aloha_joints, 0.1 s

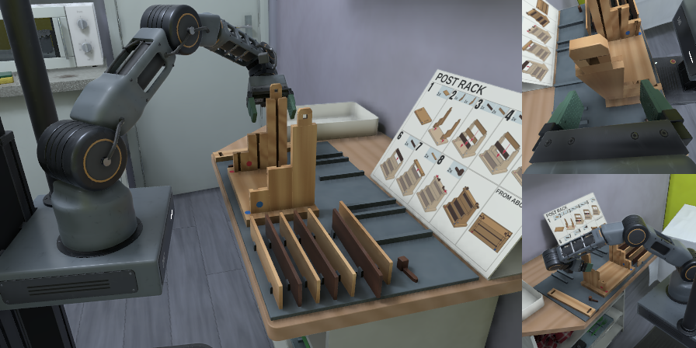R joints -50 47 68 -37 106 137, 442 291 162, 8 -80 -59, -99 -11 0, 90. Torso joints 406. Base. Camera 307 -706 457, 9 90 -42, 99 -11 -2
[-0.879, 0.816, 1.179, -0.645, 1.847, 2.396, 0.96, 0.406, 0.000, 0.000, 0.000]

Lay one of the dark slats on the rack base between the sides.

[-0.904, 0.785, 1.120, -0.614, 1.905, 2.366, 0.57, 0.406, 0.000, 0.000, 0.000]
